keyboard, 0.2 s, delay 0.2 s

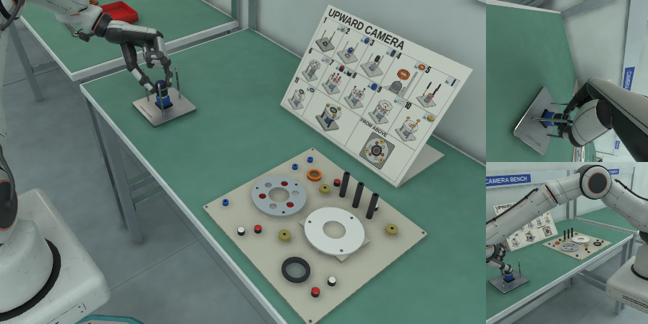R -234 644 1022, 39 76 -51, 83 -5 56, 13, tips 20 43 176, 21 91 178, 10 64 89, -14 61 79, -31 60 72. Camera 720, 0 68 73, 100 0 0

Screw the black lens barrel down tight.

> a2 q10 z3 thumb -1 -2 1 index -1 2 1
